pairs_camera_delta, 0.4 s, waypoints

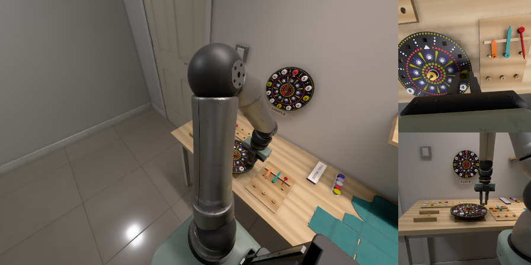R 248 136 697, 0 70 72, 66 54 -52, 19. Base. Camera 672, 0 -70 -72

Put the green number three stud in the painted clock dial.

position x=+0 y=+11 z=+5 rotation rx=-0.2 ry=+0.0 rz=+0.0 grip=-19
